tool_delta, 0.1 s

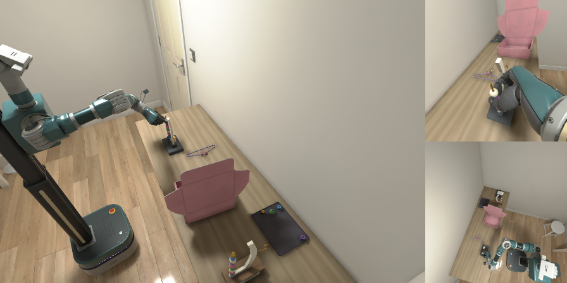R -326 809 1170, 63 70 33, 47 -1 -88, 13, tips 15 28 124, 15 66 126, 6 45 63, -10 43 56, -22 42 51. Base. Camera 1000, -2 65 76, 100 4 0

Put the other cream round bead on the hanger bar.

R500500500500500500506t500495500i500504500m500499504r500499503l500500502 B500500500
